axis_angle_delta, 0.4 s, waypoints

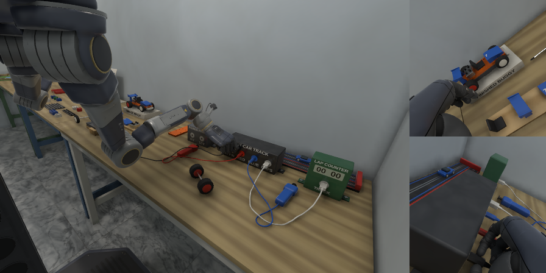R 557 -272 30, 28 -13 -95, 3 -99 14, 6, tips 18 31 105, 18 60 108, 6 45 62, -10 43 56, -22 42 51. L 427 538 196, 0 0 -100, -100 0 0, 96, tips 15 12 123, 21 -106 124, 4 -106 125, -13 -107 122, -28 -104 102. Base. Camera -59 -620 414, 72 56 -41, 62 -78 4

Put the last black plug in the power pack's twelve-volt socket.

right position: -0.3 0.1 1.2; rotation: -0.09 0.13 0.99 0.2; gripper: 1.4; thumb: -0.1 -0.5 0.1; index: -0.1 0.7 0.0; middle: 0.0 -0.2 1.1; ring: 0.0 -0.3 0.7; little: 0.1 -0.3 0.7
left position: 0.0 0.0 0.0; rotation: 0.68 -0.74 -0.03 0.1
base: 0.0 0.0 0.0
